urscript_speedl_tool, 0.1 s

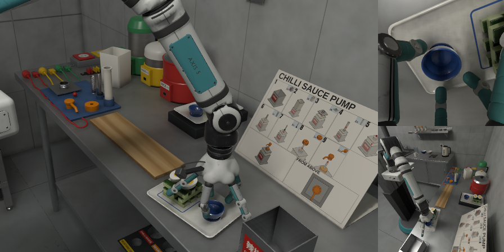R 96 624 733, 0 100 0, 47 0 88, 67, tips 0 -42 147, 109 -35 133, 24 33 147, -24 33 147, -108 -35 134. Camera 672, 3 48 87, 100 -5 0

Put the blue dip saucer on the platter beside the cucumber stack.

speedl(in_tool([0.003, 0.010, -0.159, 0.00, 0.00, 0.00]), a=5)
rq_move(147)
set_thumb([0.000, 0.000, 0.000])
set_index([0.000, 0.000, 0.000])
set_middle([0.000, 0.000, 0.000])
set_ring([0.000, 0.000, 0.000])
set_little([-0.012, -0.002, -0.011])
